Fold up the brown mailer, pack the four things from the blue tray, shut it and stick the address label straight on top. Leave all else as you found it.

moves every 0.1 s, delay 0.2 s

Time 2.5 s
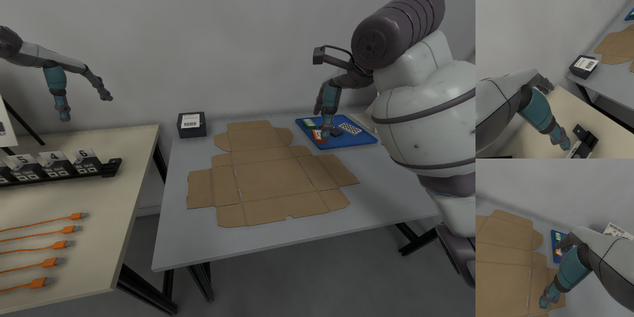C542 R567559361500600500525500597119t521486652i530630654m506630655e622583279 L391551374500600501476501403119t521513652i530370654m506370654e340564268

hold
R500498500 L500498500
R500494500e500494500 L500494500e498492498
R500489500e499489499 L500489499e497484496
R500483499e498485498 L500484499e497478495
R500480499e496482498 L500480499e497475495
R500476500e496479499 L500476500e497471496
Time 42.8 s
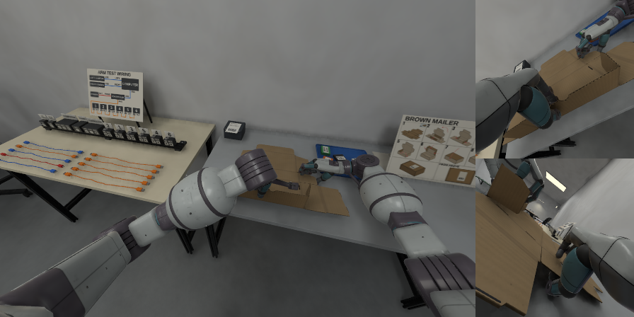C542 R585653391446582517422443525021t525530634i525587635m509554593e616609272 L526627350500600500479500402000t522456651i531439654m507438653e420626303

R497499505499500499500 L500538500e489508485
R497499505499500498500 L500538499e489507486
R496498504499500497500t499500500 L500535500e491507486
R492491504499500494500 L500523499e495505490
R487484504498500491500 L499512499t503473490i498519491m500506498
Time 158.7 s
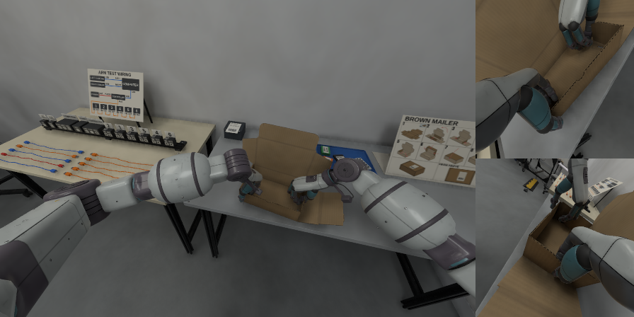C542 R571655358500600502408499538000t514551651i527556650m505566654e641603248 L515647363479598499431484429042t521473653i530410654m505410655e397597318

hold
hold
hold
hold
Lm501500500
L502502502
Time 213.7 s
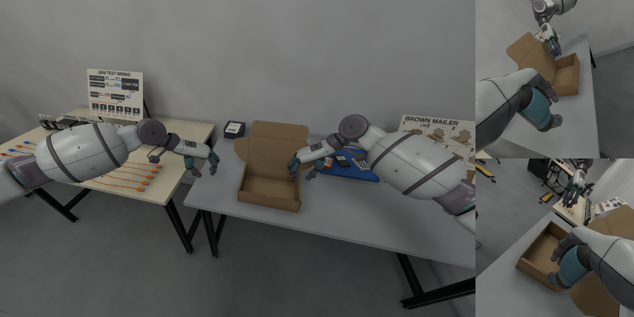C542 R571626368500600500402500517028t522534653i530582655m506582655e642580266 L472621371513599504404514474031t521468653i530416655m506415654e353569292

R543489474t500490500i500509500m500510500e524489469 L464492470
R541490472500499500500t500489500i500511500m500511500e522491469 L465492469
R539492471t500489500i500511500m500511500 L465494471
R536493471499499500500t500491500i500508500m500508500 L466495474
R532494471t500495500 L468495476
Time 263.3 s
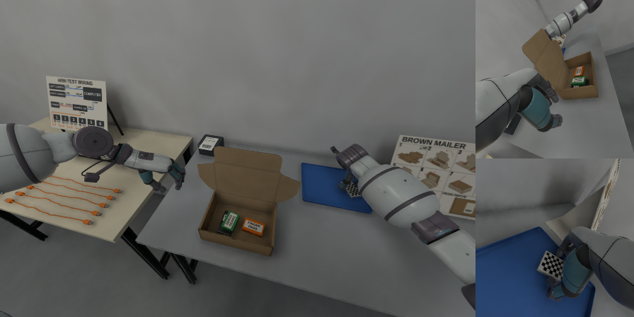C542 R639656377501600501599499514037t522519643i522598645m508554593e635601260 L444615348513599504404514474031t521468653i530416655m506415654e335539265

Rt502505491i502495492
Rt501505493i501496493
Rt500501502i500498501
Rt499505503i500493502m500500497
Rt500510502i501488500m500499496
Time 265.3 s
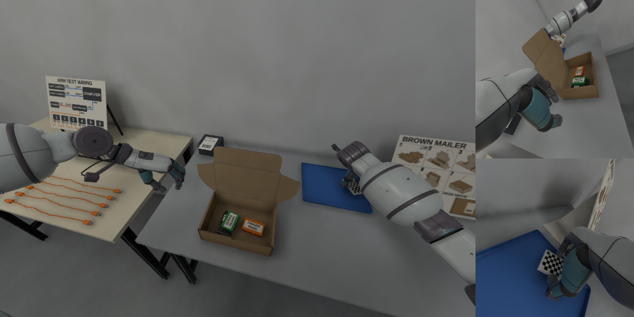C542 R639650377502600501599498514031t523523637i524593639m508556578e636598259 L444615348513599504404514474031t521468653i530416655m506415654e334539264

R500501500
hold
R499496500
R496478498500496500500
R493459494500491500500
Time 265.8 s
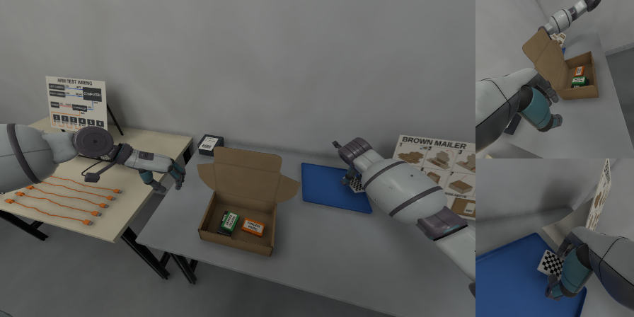C542 R639648377502600501599498514031t523523637i524593639m508556578e637597260 L444615348513599504404514474031t521468653i530416655m506415654e334539264

R486453487500483500500
R479461478499476500500e527483472
R472474470499471500500e529485464
R468484465500470501500e527488459
R465493462500470502500e524490457
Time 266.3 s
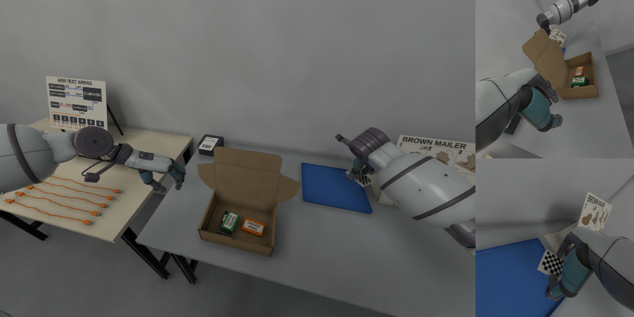C542 R628628367503600501586496551031t523523637i524593639m508556578e648590249 L444615348513599504404514474031t521468653i530416655m506415654e334539264

R465495462500471502500e522487458
R464497461499471501500e520485460
R464497462499470501500
R464498462499470502500
R464498461500470502500
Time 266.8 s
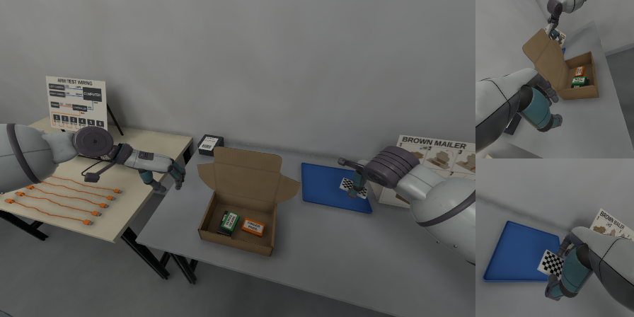C542 R610626347503600502548497588031t523523637i524593639m508556578e658584228 L444615348513599504404514474031t521468653i530416655m506415654e334539264

R464497462500470502500
R463498463500470502500
R461498466499471502500e509482479
R459499468499471502500e507484486
R457499471499470502500
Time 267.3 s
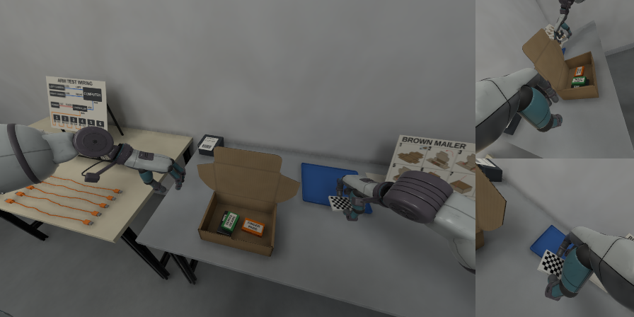C542 R592625330501600503502497600031t523523637i524593639m508556578e664575213 L444615348513599504404514474031t521468653i530416655m506415654e334539264

R456500472500470501500
R454499477500470501500
R452500481499470501500
R449500489499470502500
R448500497499471502500
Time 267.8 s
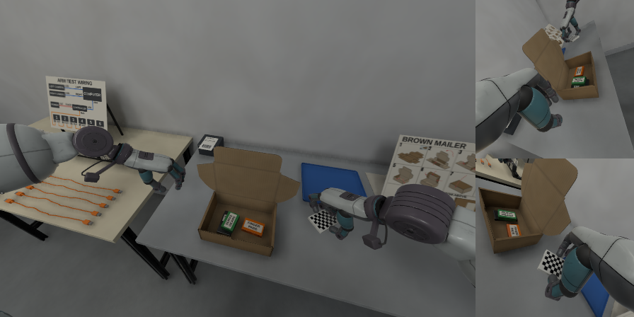C542 R568624317500600503450497587031t523523637i524593639m508556578e664574214 L444615348513599504404514474031t521468653i530416655m506415654e334539264

R449500506499471501500
R449500512500471501500e477519556
R449500517500473501500e474517559
R450500519500478501500
R449501520499488500500
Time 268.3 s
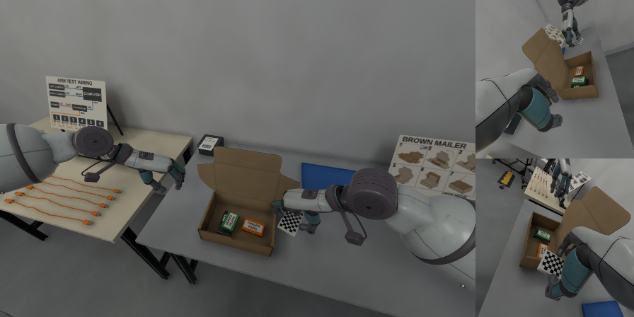C542 R541625320498600502414497550031t523523637i524593639m508556578e655584239 L444615348513599504404513474031t521468653i530416655m506415654e334539264

R450503520500496500500
R460511516
R472519511
R486515505
hold
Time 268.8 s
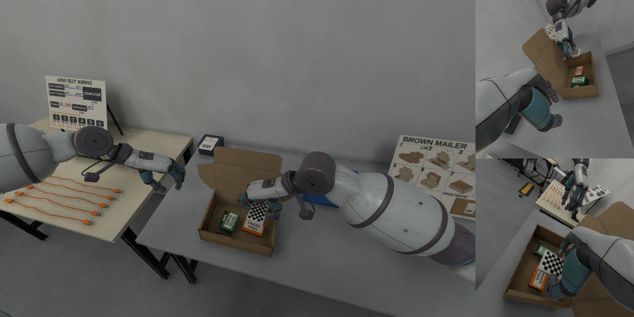C542 R518630330498600501409498540031t523523637i524593639m508556578e639594260 L444615348513599504404514474031t521468653i530416655m506415654e335539264

hold
hold
R499517499
R498534498
R498542497e497515489
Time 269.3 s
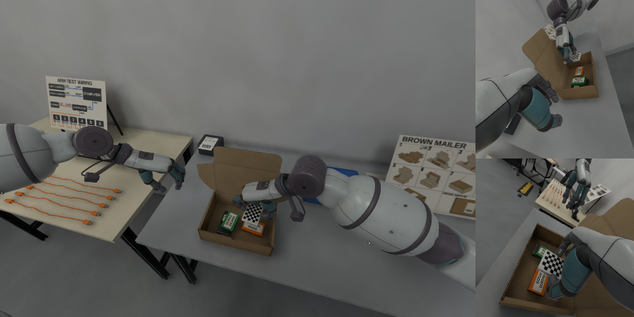C542 R518635329498600501409497540031t523523637i524593639m508556578e638596260 L444615348513599504404514474031t521468653i530416655m506415654e334539264

R500538499e498512490
R500534499e497511491
R500526500t501509498i501490497
R500514500t500503499i500497499
R500505500t500500501i500500501
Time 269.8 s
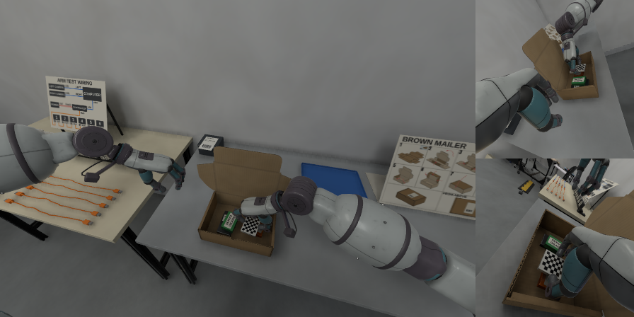C542 R517652329497600501409497541031t524523637i524593639m508556578e636603255 L444615348513599504404514474031t521468653i530416655m506415654e334539264

Rt500500502i500501502
Rt498500502i500500503
Rt497499503i499501503
Rt497497506i499503506
Rt497497507i498504507
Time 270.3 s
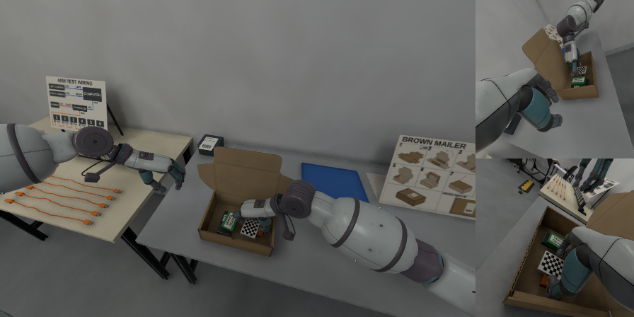C542 R517653329497600502409497541034t521521640i523595643m508556578e636603255 L444615348513599504404514474031t521468653i530416655m506415654e334539264

hold
Rt499497503i500500501
hold
Rt500497500
Rt501495501
